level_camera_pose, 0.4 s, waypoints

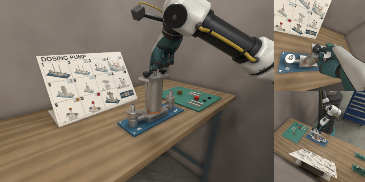R 75 105 455, 1 100 -4, -16 4 99, 0, tips 32 78 95, 25 118 118, 5 40 64, -10 38 59, -22 37 54. Base. Camera 1133, 0 33 95, 100 1 0
R519526364501600496484504599000t500500500i500500500m500500500r500500500l500500500 B500500500

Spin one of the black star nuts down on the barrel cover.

R514526361501600496483505598000i504489505m500500501
